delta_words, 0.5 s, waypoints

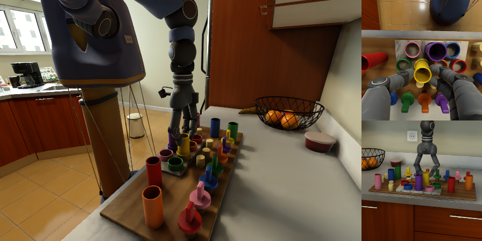R 4 257 507, 0 100 0, 48 0 88, 32, tips 0 -28 176, 15 27 178, -15 26 178. Base. Camera 365, -1 37 93, 100 2 0

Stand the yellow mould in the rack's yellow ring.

R up 7 near 1 open 14t500492500i500507500m500508500 B500500500
